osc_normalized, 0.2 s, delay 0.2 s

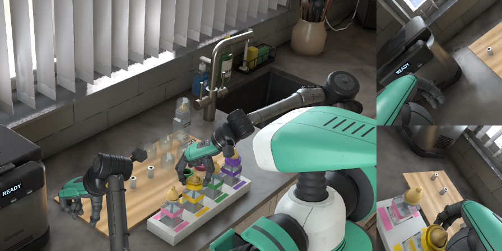R 422 -61 124, 1 0 -100, 86 52 1, 40, tips 14 18 124, 24 74 125, 6 74 125, -10 43 56, -22 42 51. L 427 335 223, -1 0 -100, -100 -1 1, 34, tips 15 -22 124, 23 -71 125, 6 -71 125, -10 -40 66, -22 -39 59. Base. Camera -411 1057 1131, 53 -68 -51, -76 -64 7

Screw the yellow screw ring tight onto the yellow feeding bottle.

[0.000, 0.002, -0.004, 0.014, 0.003, -0.647, 0.47, 0.000, 0.000, 0.000, 0.000, 0.000, 0.000, 0.000, 0.000, 0.000, 0.000, 0.000, 0.000, 0.000, 0.000, 0.000, 0.000, 0.000, 0.000, 0.000, 0.000, 0.000, 0.29, 0.000, 0.000, 0.000, 0.000, 0.000, 0.000, 0.000, 0.000, 0.000, 0.000, 0.000, 0.000, 0.000, 0.000, 0.000, 0.000, 0.000, 0.000]
